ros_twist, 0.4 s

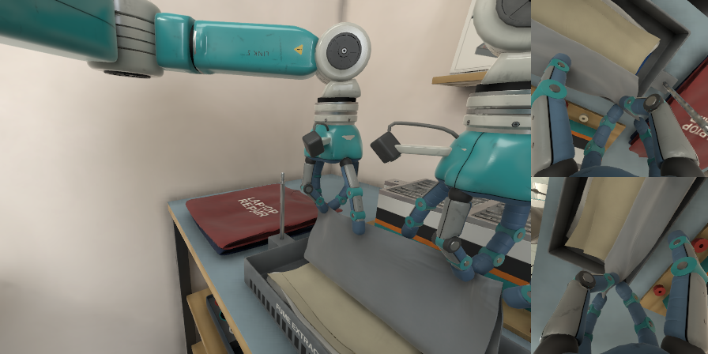R 426 33 130, 0 0 -100, 80 -60 0, 0, tips 0 -10 121, 75 0 122, 0 3 118, -33 0 123. L 492 206 128, 0 -1 -100, -80 60 0, 0, tips 0 9 121, 75 0 122, 0 -3 119, -36 0 123. Base. Head 39 15. Camera 150 59 271, 75 61 -26, 63 -78 0

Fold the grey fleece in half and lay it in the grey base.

right_twist: {linear: {x: -0.016, y: 0.006, z: -0.017}, angular: {x: 0.00, y: 0.00, z: 0.00}}
right_gripper: {position: 0.000}
right_thumb: {thumb_x: 0.000, thumb_y: 0.000, thumb_z: 0.000}
right_index: {index_x: 0.000, index_y: 0.000, index_z: 0.000}
right_middle: {middle_x: 0.000, middle_y: 0.000, middle_z: 0.000}
right_ring: {ring_x: 0.000, ring_y: 0.000, ring_z: 0.000}
left_twist: {linear: {x: -0.017, y: 0.005, z: -0.017}, angular: {x: 0.00, y: 0.00, z: 0.00}}
left_gripper: {position: 0.000}
left_thumb: {thumb_x: 0.000, thumb_y: 0.000, thumb_z: 0.000}
left_index: {index_x: 0.000, index_y: 0.000, index_z: 0.000}
left_middle: {middle_x: 0.000, middle_y: 0.000, middle_z: 0.000}
left_ring: {ring_x: 0.000, ring_y: 0.000, ring_z: 0.000}
cmd_vel: {linear: {x: 0.000, y: 0.000}, angular: {z: 0.000}}
head: {pan: 0.00, tilt: 0.00}
